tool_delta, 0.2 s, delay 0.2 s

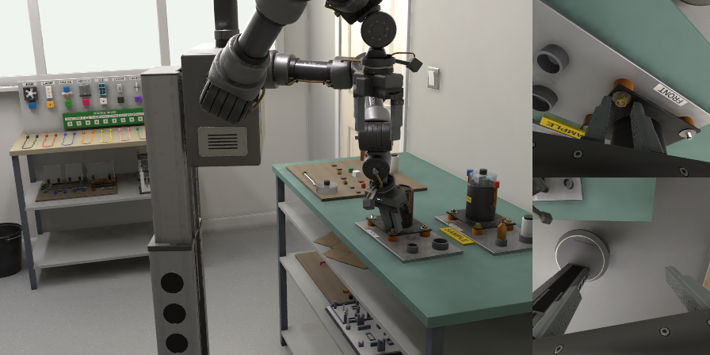R 228 273 1291, 0 100 0, 47 0 -88, 110. L 335 615 1608, 27 94 21, -62 0 79, 27. Base. Camera 666, -1 28 96, 100 3 0

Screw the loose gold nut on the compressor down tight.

R500501500 L501501500467500413501 B500500500
